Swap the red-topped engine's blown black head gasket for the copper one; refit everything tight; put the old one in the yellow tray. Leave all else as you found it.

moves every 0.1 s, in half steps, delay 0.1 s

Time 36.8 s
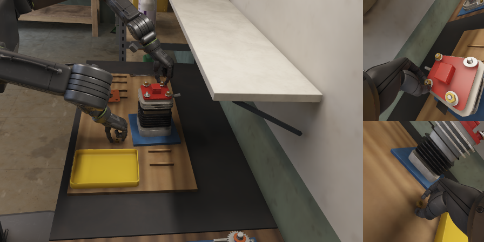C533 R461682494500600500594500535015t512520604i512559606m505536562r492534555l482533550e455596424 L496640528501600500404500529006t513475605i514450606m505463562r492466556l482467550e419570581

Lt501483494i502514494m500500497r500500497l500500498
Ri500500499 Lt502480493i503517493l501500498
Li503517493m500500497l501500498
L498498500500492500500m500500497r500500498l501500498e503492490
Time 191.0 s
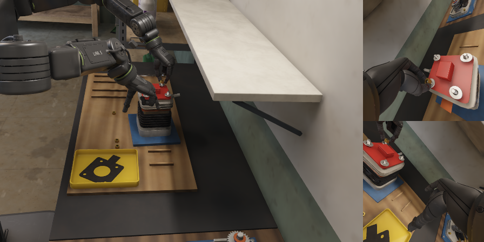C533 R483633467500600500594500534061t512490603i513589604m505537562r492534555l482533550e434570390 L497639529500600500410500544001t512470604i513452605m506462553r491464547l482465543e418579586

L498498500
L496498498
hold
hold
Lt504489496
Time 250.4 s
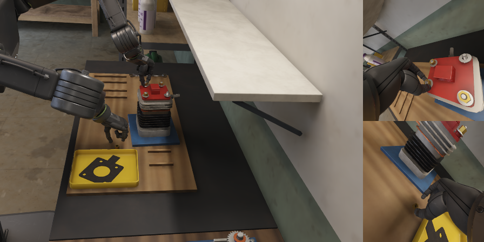C533 R462677485499600500594501534016t513519604i513560605m505536562r491534556l482533550e452595413 L481640525499600500440500420003t513473605i513452605m506463559r492466553l483467547e424559557

L498498502500560498500t502479492m500500497r500500498l500500498
L498498502500568500500e486508563
L498500502500572500500t500479492i504520491m500500497r500500498l500500498
L498500502500574500500
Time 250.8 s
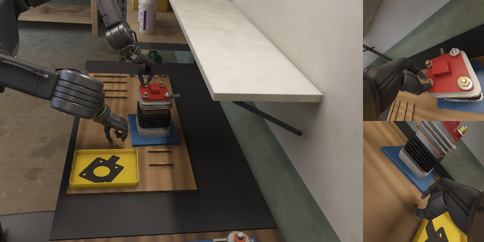C533 R462677485499600500594501534016t513519604i513560605m505536562r491534556l482533550e452595413 L481640525500600501417500445002t516472605i513451606m506463556r492466551l482467546e422559567

L498498500500574500500t496479492m500500498r500500498l500499498
L498498500498570500500
L498500500498564500500
L498500500498550500500t493480492m500499499r500499499l500499499e485524545
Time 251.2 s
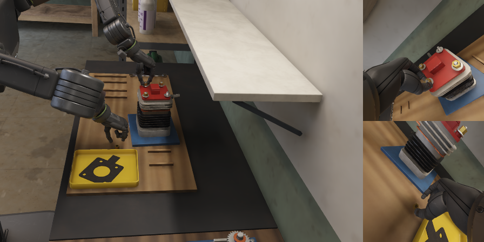C533 R462677485499600500594501534016t513519604i513560605m505536562r491534556l482533550e452595413 L481640525500600500401500487002t518472605i513451606m506463554r492466549l482466544e417561578

L498498498500536500500
L498498496
L497498494500508500500t502489496i503516494
Lt503507503i501503499
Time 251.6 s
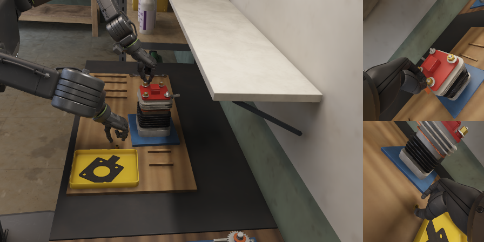C533 R462677486499600500594501534016t513519604i513560605m505536562r491534556l482533550e452595413 L482640526500600501400500508000t509457599i514455605m506462553r492465548l482465543e416563582

Lt503513505i499496501
Lt503514505i499495501
Lt503515505i499496500
Lt504512503i500497499
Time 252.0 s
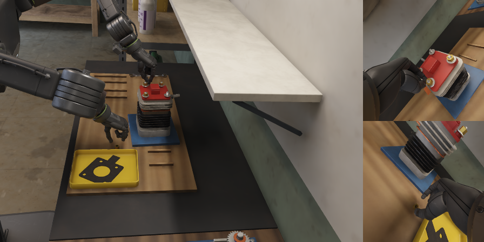C533 R462677486499600500594501534016t513519604i513560605m505536562r491534556l482533550e452595413 L481639525500600500400500508000t508464602i513449606m506462553r492465548l482465543e416563582

Lt504511501i499495499m500500501r500500501l500501501
Lt503508500i500496499m500501504l500502502
Lt501504501m500501506r500501505l500501505
Lm500501503r500501504l501501504
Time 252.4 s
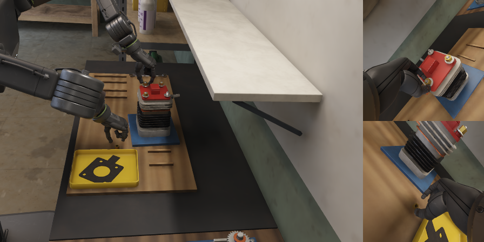C533 R462677485499600500594501534016t513519604i513560605m505536562r491534556l482533550e451595413 L481640525500600500400500508011t513477604i513444605m506463557r492466550l482467545e416563581

Li500500501m500502504
Lm500501503r500500502l500500501
Li500501500l500500501
Lm499500502r500500502l500500501
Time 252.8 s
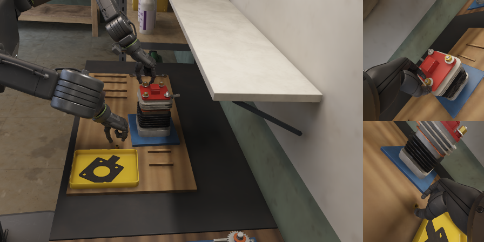C533 R462677485499600500594501534016t513519604i513560605m505536562r491534556l482533550e452595413 L481640525500600500400500508010t513477605i513444605m505464561r492466554l482467549e416563581

Lm499499501l500500501
Lm500499501r500500502l500500501
L498496500m500499501l500500501
L500478500500498500500
L504460500500494500500
L510460503500482500500
